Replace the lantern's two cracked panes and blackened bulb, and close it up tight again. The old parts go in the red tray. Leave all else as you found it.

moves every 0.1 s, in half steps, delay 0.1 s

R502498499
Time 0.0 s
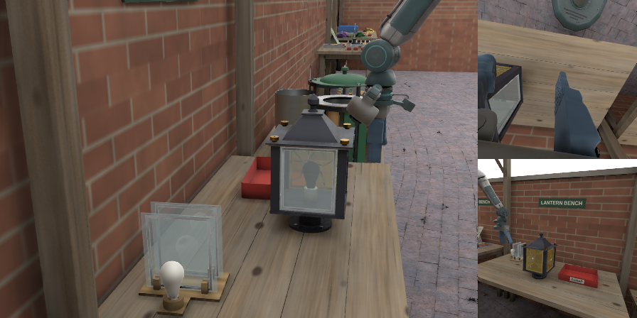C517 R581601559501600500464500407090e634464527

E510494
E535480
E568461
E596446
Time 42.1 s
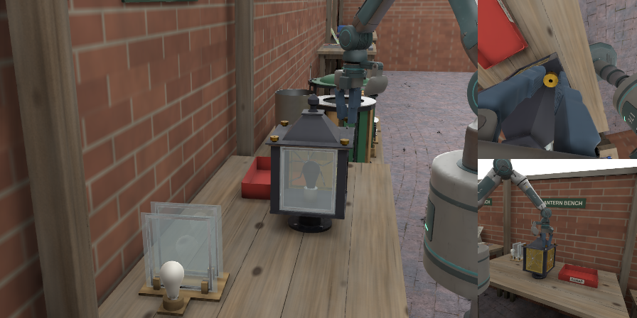C517 R584594649500600500560500420022e619468582

R484424417500512500500
R475442392500520500500
R471464382497524501500
R469490378497526501500
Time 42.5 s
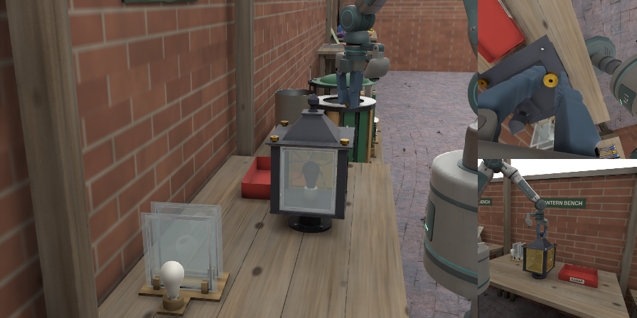C517 R581582632500600501551501414022e623459566

R470508376497526501500
R472526377497526501500
R473536377497524501500
R477548382497524501500
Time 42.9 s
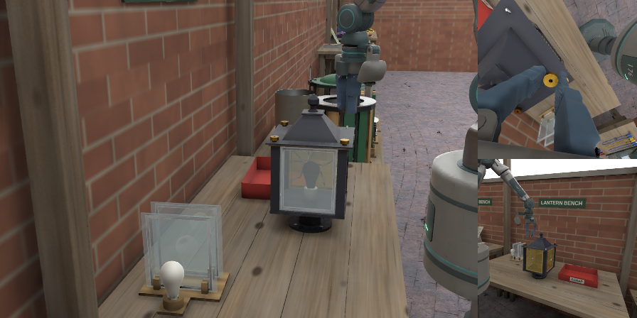C517 R575584608500600501535501406022e623456555

R478556383497522501500
R481564388498522501500
R484570393498520501500
R488576395498520502500
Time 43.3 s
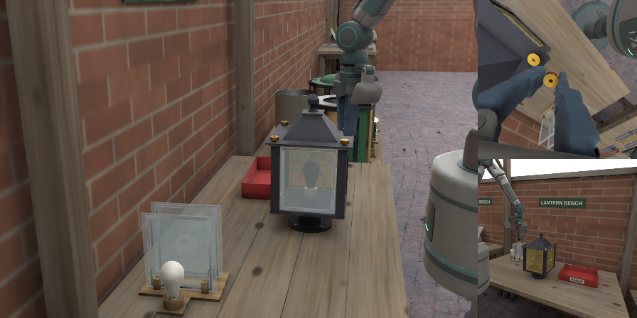C517 R571594588500600501521501402022e620456552

R489582399498520502500
R491586404498518502500
R494590407498516502500
R496594412498516502500
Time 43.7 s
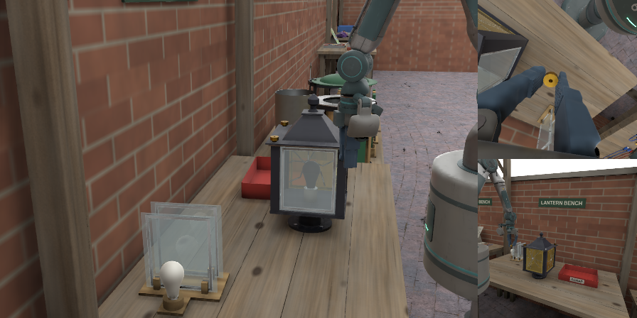C517 R568612566500600501507501400022e602462550

R498598414498514502500
R501602420498514502500
R502604424500514500500
R504608430500512500500
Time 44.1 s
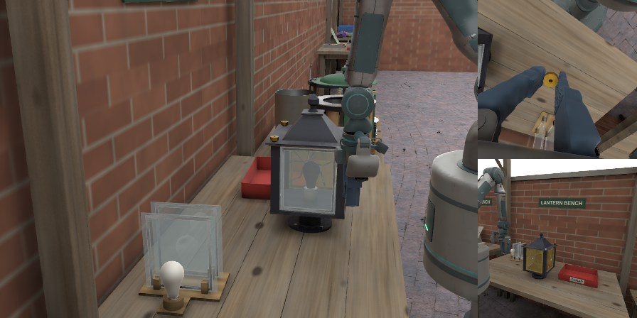C517 R568633549500600500497500400022e579476546

R505610436500510500500
R504612444500508502500
R508614453
R507606469498502502500
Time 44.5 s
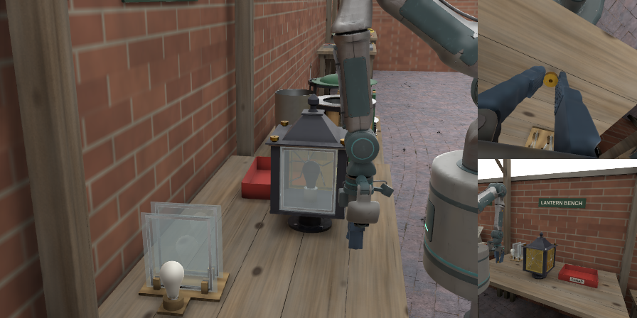C517 R569655537500600501490501401022e559499536

R506592485
R506564495
R504542500
R502524500
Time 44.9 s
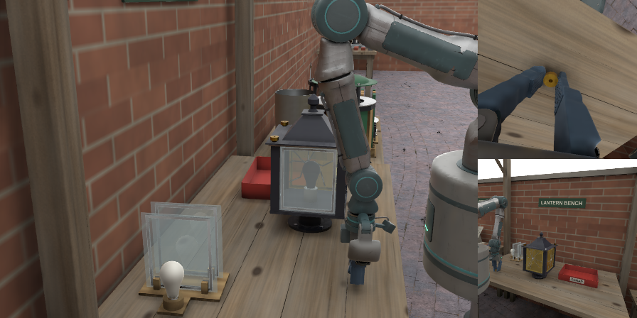C517 R569672534500600500489500401022e550515534

R502518502
hold
R502502502
hold
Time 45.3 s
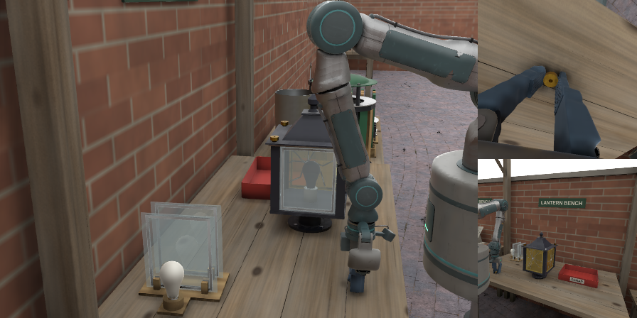C517 R570675534500600500489500401022e549518535

hold
R502498500
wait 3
R502498502500500500511
hold
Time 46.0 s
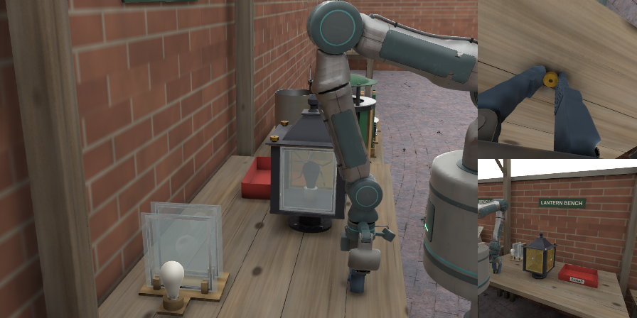C517 R570675534500600500489500401024e549518535

hold
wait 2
R502498498
R499500494
hold
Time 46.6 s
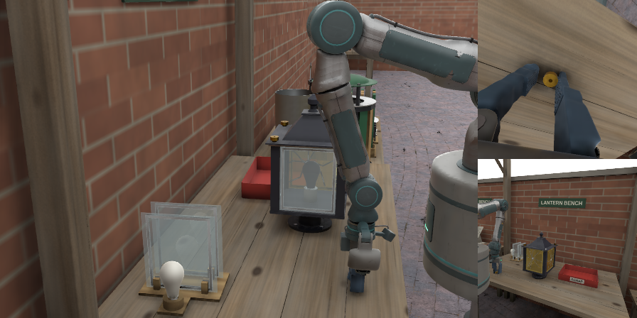C517 R570675533500600500489500401034e549518534

hold
R502500498
hold
hold
R502480500
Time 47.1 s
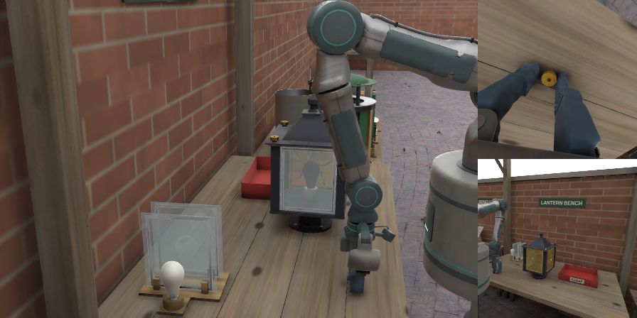C517 R569675533500600500489500401034e549518534

R502456500500502500500
R502422502500512500500
R503398506500528500500
R498382516500558500500
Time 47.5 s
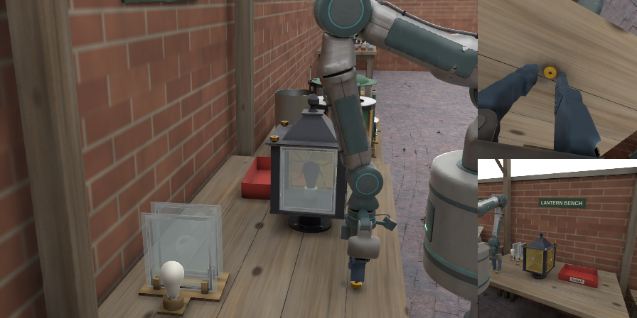C517 R569665533500600500484500401034e553509533

R497380527498584500500
R496382539498602501500
R496388549498608501500
R494394558499610498500
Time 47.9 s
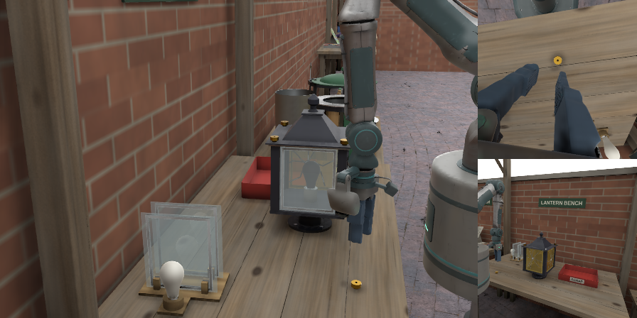C517 R568641539500600500432500426034e570484538

R497400564499608499500
R499404572500610500500
R504406578500610500500
R505406584500612498500
